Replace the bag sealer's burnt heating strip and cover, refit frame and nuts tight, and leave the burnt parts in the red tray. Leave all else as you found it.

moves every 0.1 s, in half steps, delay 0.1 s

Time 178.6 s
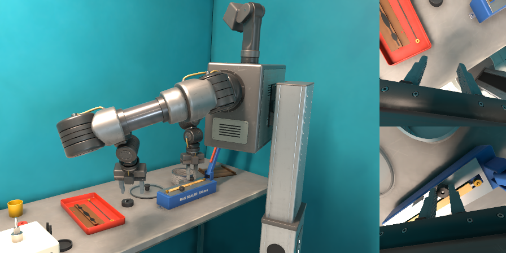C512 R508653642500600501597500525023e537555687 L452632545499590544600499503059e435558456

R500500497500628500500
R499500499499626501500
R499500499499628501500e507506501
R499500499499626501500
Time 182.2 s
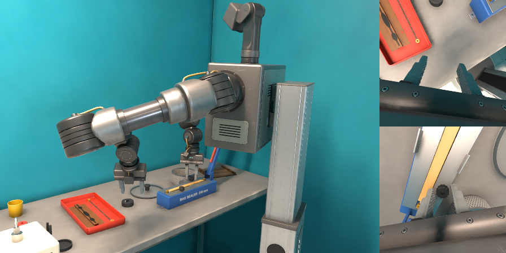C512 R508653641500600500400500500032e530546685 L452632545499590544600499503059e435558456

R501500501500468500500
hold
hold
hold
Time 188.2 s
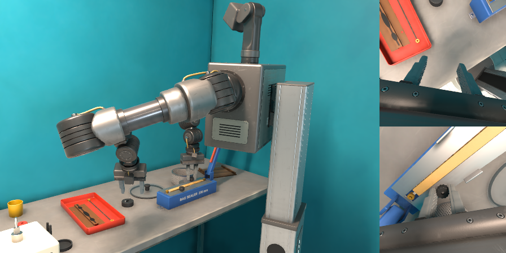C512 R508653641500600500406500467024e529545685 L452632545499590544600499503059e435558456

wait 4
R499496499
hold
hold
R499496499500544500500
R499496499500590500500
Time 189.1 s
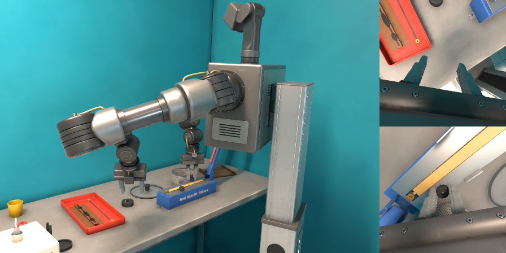C512 R508653641500600500405500469024e529545685 L453632545499590544600499503059e435558456

R499498499500614500500
R499498499500614500500
R499498499500616500500
R499498499500616500500e506506503
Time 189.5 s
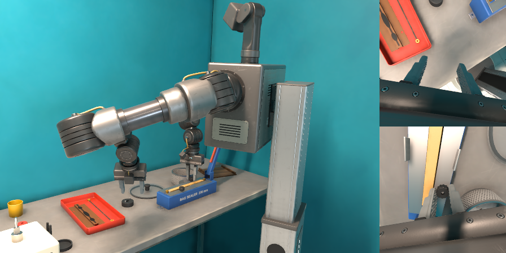C512 R508653641500600500410500544024e531548686 L453632545499590544600499503059e435558456

R499498499500614500500
R501498499500616500500
R500498497500616500500
R500498497500616500500
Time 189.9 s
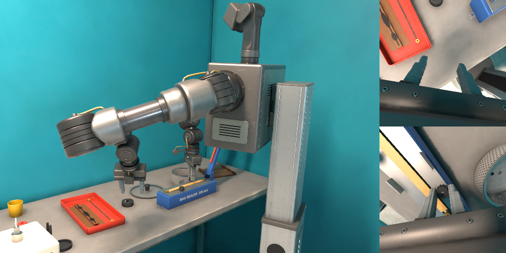C512 R508653641500600500470500595024e533550686 L452632545499590544600499503059e435558456

R500498497500616500500e506506503
R500498497500616500500
R500498497500614500500
R500498497500614500500
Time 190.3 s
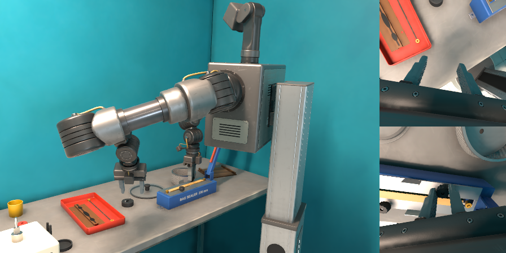C512 R508653642500600500548500588024e535552687 L452632545499590544600499503059e435558456

R500498497500614500500
R500498497500616500500e504508501
R500498497500616500500
R500498497500612500500
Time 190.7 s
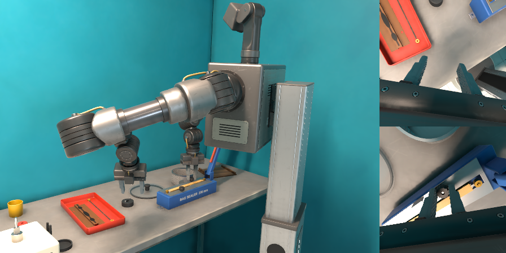C512 R508653642500600500597500526024e537555687 L453632545499590544600499503059e435558456

R500498497500596500500
R500498497500576500500
R500498497500544500500
R500498497500518500500
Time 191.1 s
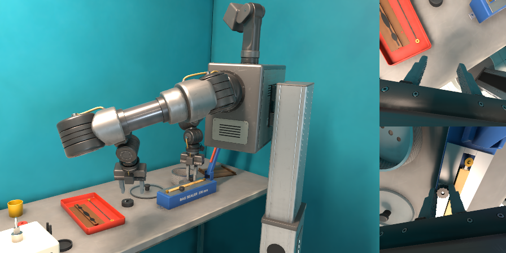C512 R508653642500600501593500464024e538557687 L453632545499590544600499503059e435558456

hold
hold
R500498497500524500500e496494499
R500498497500548500500
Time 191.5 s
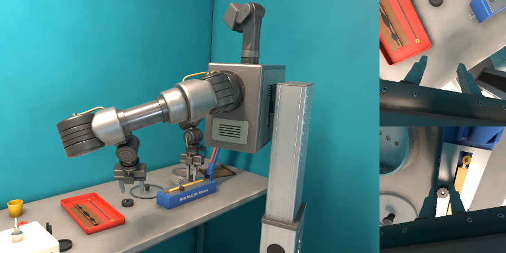C512 R508653642500600501592500460024e538558687 L452632545499590544600499503059e435558456

R500498497500562500500
R500498497500560500500
R499498499500540500500
hold
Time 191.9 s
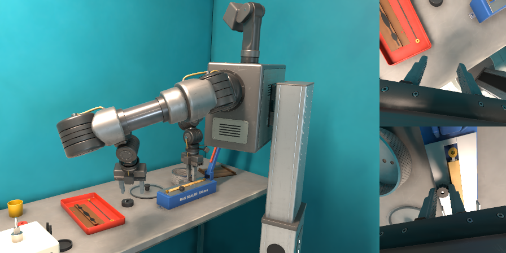C512 R508653641500600501570500428024e538558687 L452632545499590544600499503059e435558456

hold
hold
hold
R500498500500534500500
R500498500500568500500
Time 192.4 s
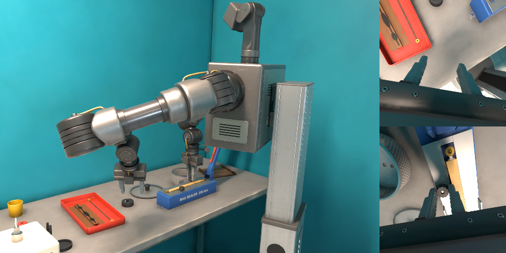C512 R508653641500600501566500425024e538558687 L452632545499590544600499503059e435558456

R501498499500584500500e504506501
R503498500500580500500
R501498499500554500500
hold
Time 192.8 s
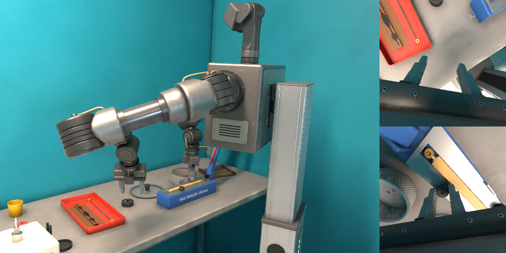C512 R508653641501600500517500401024e539560687 L452632545499590544600499503059e435558456

hold
hold
R501498499500502500512
hold
hold
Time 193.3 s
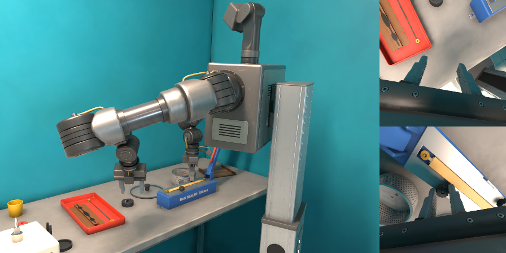C512 R508653641501600500515500401024e539560687 L452632545499590544600499503059e435558456

hold
hold
hold
hold
hold
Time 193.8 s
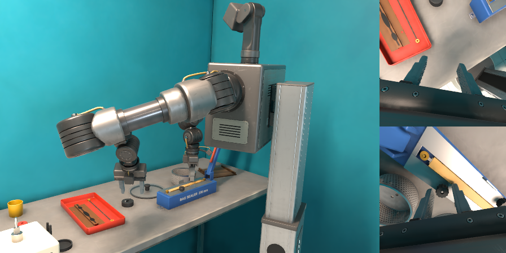C512 R508653641501600500514500401036e539560687 L452632545499590544600499503059e435558456

R500502500
hold
hold
hold
R500482500
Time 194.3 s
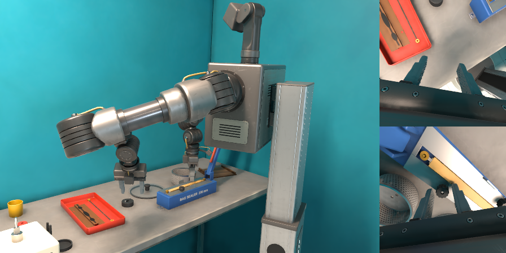C512 R508653641501600500514500401036e539560687 L452632545499590544600499503059e435558456

R499464504500498500500e489462506
R488450519501486496500e478434510
R477446538502472489524e469424505
R458444565505456483500e457416494
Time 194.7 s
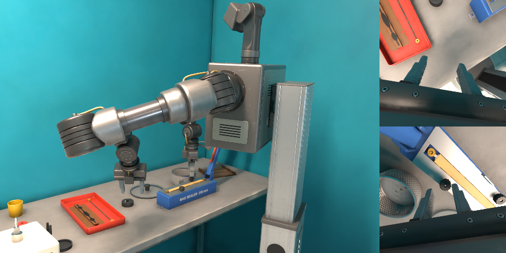C512 R507646644502600501520500402036e537553688 L453632545499590544600499503059e435558456

R445444585509444478500e445414483
R438446600513432477500e429410469
R435448603517426475500e427422459
R431450607521422476500e431438452
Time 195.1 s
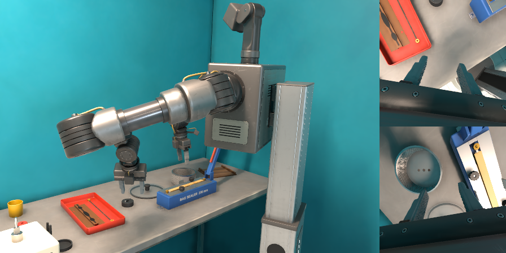C512 R496635661515598511558500419060e527536685 L453632545499590544600499503059e435558456

R431452607524422479500e441454452
R430454609527422484500
R427452609528426487500
R429456603526434491500
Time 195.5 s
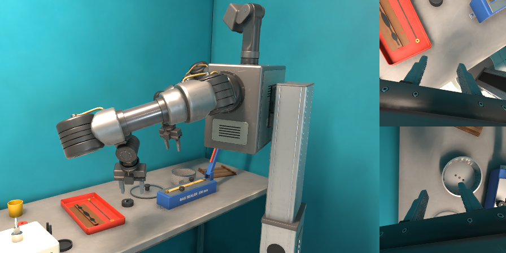C512 R482625683515592536592500460060e515525676 L452632545499590544600499503059e435558456

R432458595524442494500
R448468574518456498500
R463478550513472501500e509498508
R482490527507486501500e506508508
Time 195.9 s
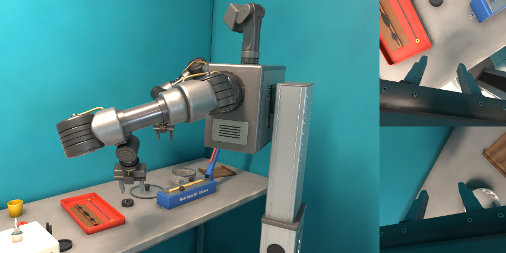C512 R469617700503586552600499495060e513520673 L452632545499590544600499503059e435558456

R494498510
hold
hold
hold
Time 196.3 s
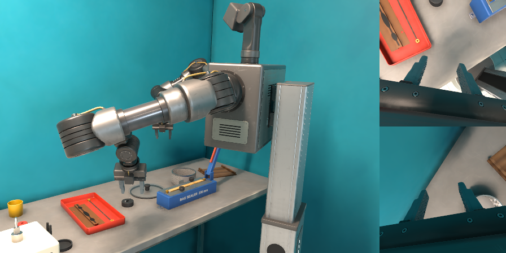C512 R468617703501584554600499499060e514521674 L452632545499590544600499503059e435558456

hold
hold
hold
hold
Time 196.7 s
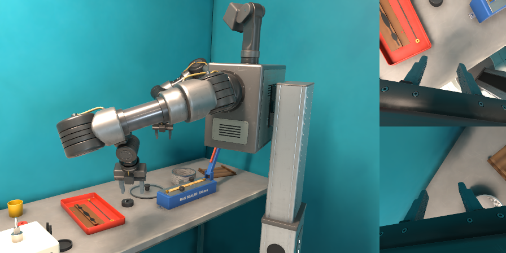C512 R468617703501584554600500499060e514521674 L452632545499590544600499503059e435558456

hold
hold
hold
hold
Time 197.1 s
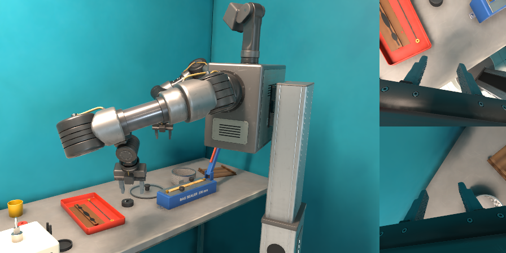C512 R467617703501584554600500499060e514521674 L452632545499590544600499503059e435558456

done
